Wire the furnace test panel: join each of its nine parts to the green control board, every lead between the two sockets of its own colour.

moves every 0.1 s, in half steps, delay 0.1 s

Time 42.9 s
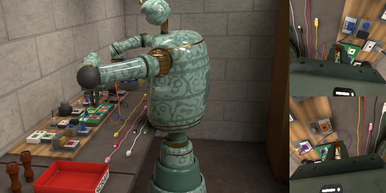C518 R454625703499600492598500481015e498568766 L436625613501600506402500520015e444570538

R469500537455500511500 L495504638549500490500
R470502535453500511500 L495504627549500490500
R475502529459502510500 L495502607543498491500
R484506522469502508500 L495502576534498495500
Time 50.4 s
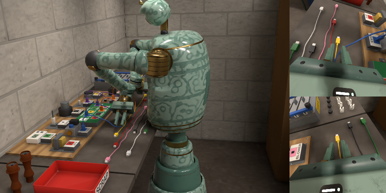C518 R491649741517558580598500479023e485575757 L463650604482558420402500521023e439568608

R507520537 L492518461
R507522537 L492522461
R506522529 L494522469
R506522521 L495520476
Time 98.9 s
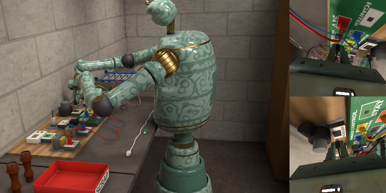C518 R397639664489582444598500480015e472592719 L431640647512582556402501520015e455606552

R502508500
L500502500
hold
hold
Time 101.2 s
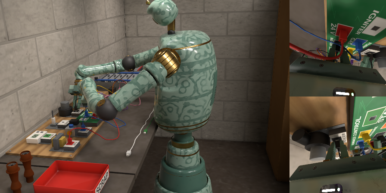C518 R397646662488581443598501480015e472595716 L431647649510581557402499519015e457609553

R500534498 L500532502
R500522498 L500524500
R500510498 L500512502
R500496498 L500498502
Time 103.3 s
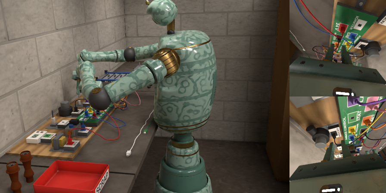C518 R405626672491590457598500479023e474583730 L432627636508590543402499519023e452592545

R600496529546500487500 L536494413453500509500
R612498530546500487500 L540498404453500509500
R622500530548498486500 L543500398451500508500
R625500532548498486500 L538500394451500508500
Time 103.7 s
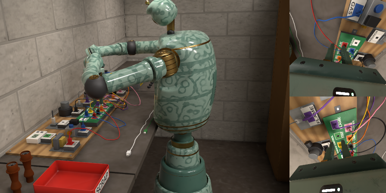C518 R426625678497600491598501479023e477572737 L439625617501599511402499520023e451579540

R625498534546500487500 L516500397453498507500
R625498534546500487500 L492500402453498508500
R625498534548500486500 L483498404451500508500
R623498532548502486500 L481498406451500510500e500466500
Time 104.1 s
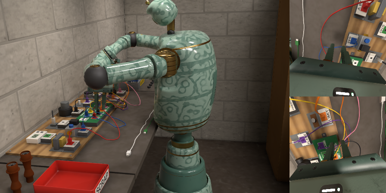C518 R453625686505596526598501480023e478559738 L443625595495597476402499519023e452568536

R612498530548502486500 L486498411451498510500e497466507
R595498528548500486500 L490500420451498510500e492454520
R578506525549500488500 L499508433453500509500e485460538
R559514519543500489500 L506516448459500508500
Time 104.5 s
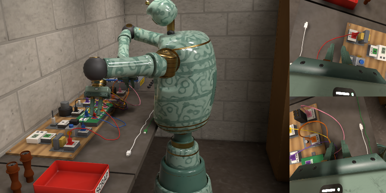C518 R477625693512581558598500480023e473547726 L440625576488582443402499519023e452560538

R533510510525500493500 L504512471475500505500
hold
hold
hold
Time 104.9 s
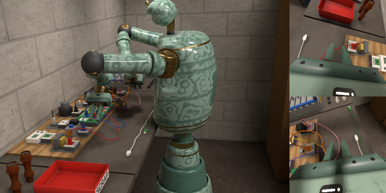C518 R484627695515567573598500480023e469546713 L440628569485568429402500520023e449557543

R502500500 B499500500
B490500500
B476500500
B463500500
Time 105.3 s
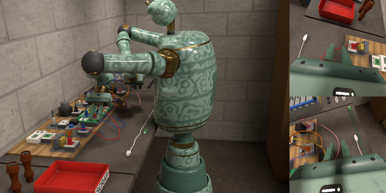C518 R486627695516567573598499480023e474546712 L442628568486569429402500520023e454557542

B460500500
B466500500
B480500500
hold
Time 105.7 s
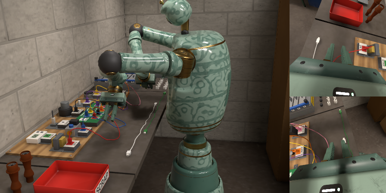C518 R503627692515567573598500480023e487546710 L459627565485569429402499520023e466557540

hold
hold
hold
hold
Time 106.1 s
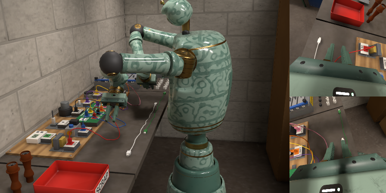C518 R503627692515567573598500480023e488546709 L459628565485569429402500520023e468557540

hold
hold
hold
hold
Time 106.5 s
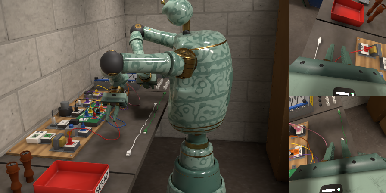C518 R503627692515567573598500480023e488546709 L459628565485569429402500520023e468557540

R513512502510500498500 L510512490490500502500
R523526504518500496500 L521526482480500504500
R521536504516500497500 L534536479480500504500
R515544505510500498500 L547542480486500503500
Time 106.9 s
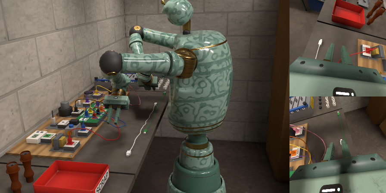C518 R506631692516560578598500480023e485551702 L462631562484561423402500520023e465559545

R511558504506500499500 L562558482
R504566501e491568494 L568568482498500500500e492564512
R502556500 L560558486e496560509
R500540502 L545540491
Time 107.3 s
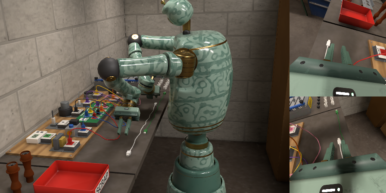C518 R508644693517557581598500480023e483564700 L475644558483557419402500520023e463570549

R500524502 L530524496
R502512500 L518512498
R500506500 L508506498
R500502500
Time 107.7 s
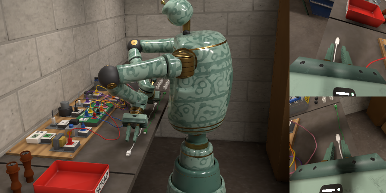C518 R508648693517557580598500480023e483567699 L481649557483557420402499520023e463573551

hold
hold
hold
R503504514 L499504486
R506512529500498500500 L496512470
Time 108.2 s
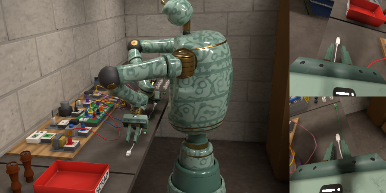C518 R508649693517557580598500480023e483568701 L481649557483557420402500520023e463574549

R509520537 L493518463
R509522537500498502500 L493522463
R508522531 L494522471e522524457
R504520522 L496520480e518524470
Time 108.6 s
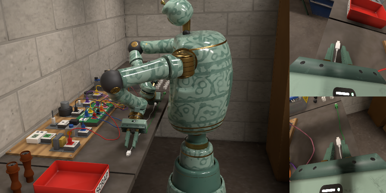C518 R509653701515557580598500481023e484571706 L479654549484557420402500520023e468578539

R502518512 L498516490e509516486
R501512504 L499512496e504510497
R500506502 L500506500
hold
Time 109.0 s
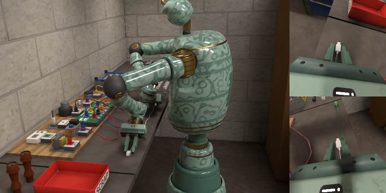C518 R510656703515557581598500481023e485573707 L479657547484557420402500520023e469580538

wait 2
R500506502
hold
L500502502502500500500
hold
R500506502498500502477 L500502502502500500477
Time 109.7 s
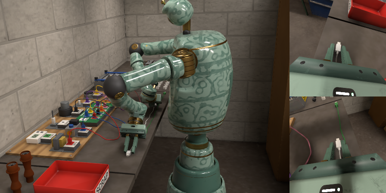C518 R510656703516557581598500481023e485573707 L479657547484557419402500520023e469580538

hold
hold
hold
hold
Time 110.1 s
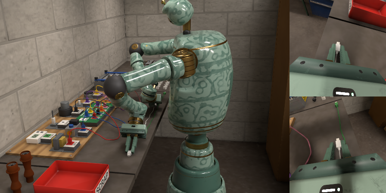C518 R510656703516557581598500481023e485573707 L479657547484557419402501520015e469580538

hold
R500502502 L495500503
R500488498e501492506 L479486508
R498466492e499472504 L462464516
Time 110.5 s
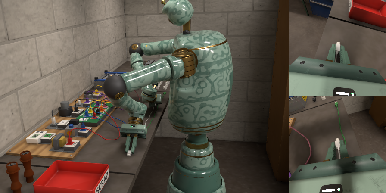C518 R510656703515557581598501481015e485573707 L479657547484557419402501520015e469580538

R497436484496500501500e500442498 L446436527502500500500
R491414477494500501500e503416504 L431416534506500499500
R465412477482500504500e517410533 L426412539518500496500
R438416474469500506500e532418569 L431418544529500494500
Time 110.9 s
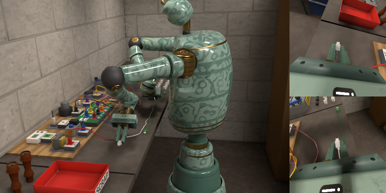C518 R507641699514561578598501482015e486557711 L465642554485561423402501520015e469566535

R434428464459502508500 L450428547537500492500
R441440451455500509500 L469438547545500493500
R456458435453500509500 L485456548547502492500
R464476422451500510500 L498476549549502490500
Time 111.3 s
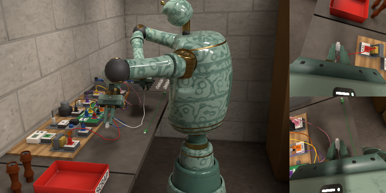C518 R495628692511580559598500481015e492548723 L456628563489580441402500520015e474562527

R440490416449500512500 L497490556549500490500
R411498414449500512500e499562525 L488498564549500490500
R397502413449500510500e492576510 L453502573549500490500
R390504412449500512500e489576498 L417502582549500490500
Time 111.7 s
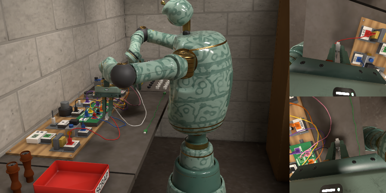C518 R480624671504598521598500481015e493559730 L453625577496598479402500520015e479567522

R390504412449500512500e487576486 L401502585549500490500
R392502411449502512500e487576478 L401502585549500492500
R395504413450502514500 L402504583549500492500
R397502415450500514500 L406504580549500492500
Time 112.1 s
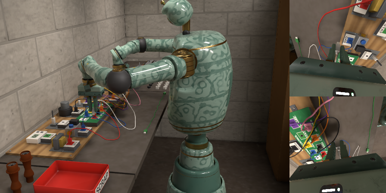C518 R459624654498599488598499480015e491571727 L434625594503599511402501520015e473573528

R407504421449500512500 L413504577549500492500
R417506431451502512500 L422506569545498493500
R429512439464502511500 L433514560535498493500
R441520449477502509500 L443522550525500495500
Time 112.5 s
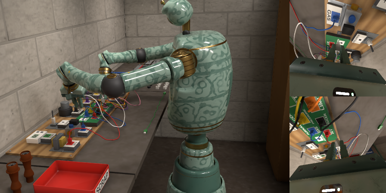C518 R437625635491586450598499480015e489588716 L412625612511587549402501520015e465582546

R465516470489502504500 L467520531514500499500
hold
R502500498
hold
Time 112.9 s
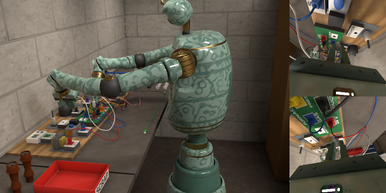C518 R430627630488582444598500480015e489590712 L406628617512582557402500520015e464584552

hold
hold
R502500498
R502500498 L502500500
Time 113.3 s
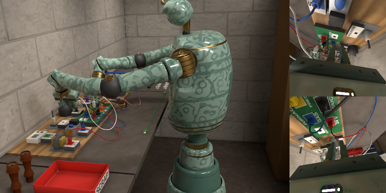C518 R430628630488582444598500480015e489590711 L406628617512582556402500520015e464584552

hold
hold
hold
hold
B501500500
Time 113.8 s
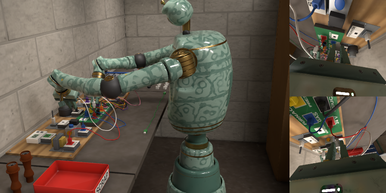C518 R430628629488582444598500480015e489590711 L406629617512582556402500520015e464584552

B504500500
B509500500
B514500500
B517500500
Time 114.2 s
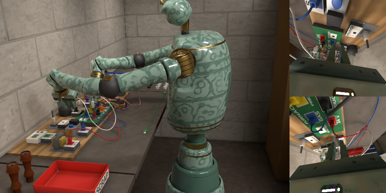C518 R428628630488582444598501480015e487590712 L404628617511582556402500520015e462584552

B519500500
B519500500
B519500500
B517500500
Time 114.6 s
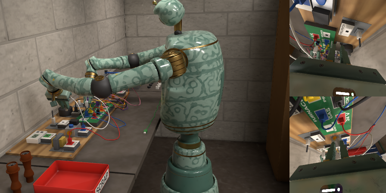C518 R419628632488582444598500480015e479590713 L395629619512582556402500520015e454584554

B514500500
B511500500
B507500500
hold
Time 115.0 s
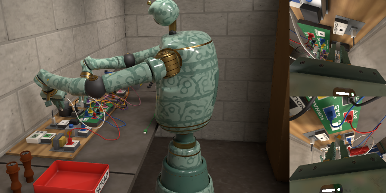C518 R413628633488582444598500480015e472590715 L389629620512582556402500520015e447584555

hold
hold
hold
hold
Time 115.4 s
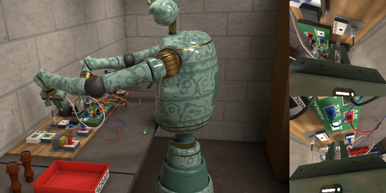C518 R414628633488582444598500480015e472590715 L390629620512582556402500520015e447584555

R498526498 L496528503
R497552496 L495554505
R497554496 L497556505
R500540500500500500500 L498540502
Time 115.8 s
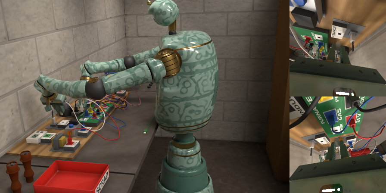C518 R413635632488582444598500480015e472594713 L389636621512582557402500520015e447587558

R502524502 L502528502
R502514502 L502516500
R502506500 L502508500
hold
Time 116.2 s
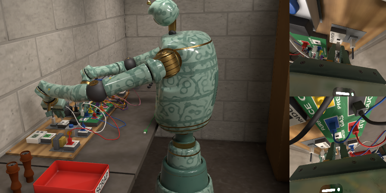C518 R413640632488582444598500480015e474597712 L389642621512582557402500520015e448591560

hold
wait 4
L502496500
hold
L500496500
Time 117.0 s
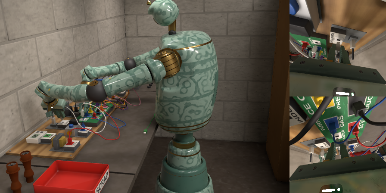C518 R413640632489582444598500480015e474597712 L389642621512582556402500520015e448591559

L500498500
hold
L502502500
R502508500 L502510502498500500500
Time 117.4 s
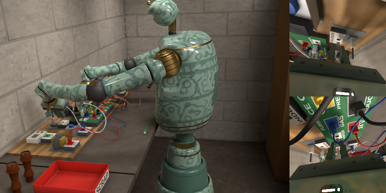C518 R413640632489582444598500480015e474597712 L389642621512582556402500520015e448591559

R502516500 L500518502
R502514500 L500516502
R500508498 L500508502
R498506492 L502504508
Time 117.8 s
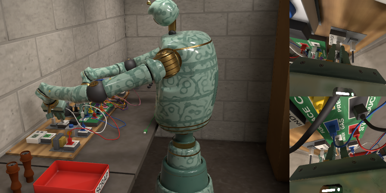C518 R413643632489582444598500480015e474599711 L389645621511582556402500520015e448592561

R500506490 L504506511
R502506498 L503506504
R500506502 L500506498
R500512502 L500512498
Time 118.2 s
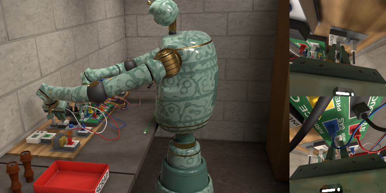C518 R413644631488582444598500480015e474599710 L389646623511582556402500520015e448592562

R500520500 L500518498
R500528500 L500526498
R500534500 L500534500
R500534500 L500534500
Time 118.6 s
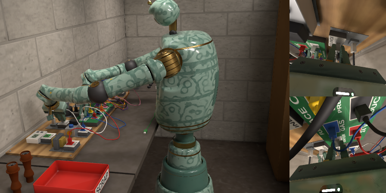C518 R413646631487581443598501480015e475601710 L389647623511581557402499520015e448594563

R500524500 L500522500
R500512500 L500510500
R500498500 L500496500496500499500
R500496500 L500494500
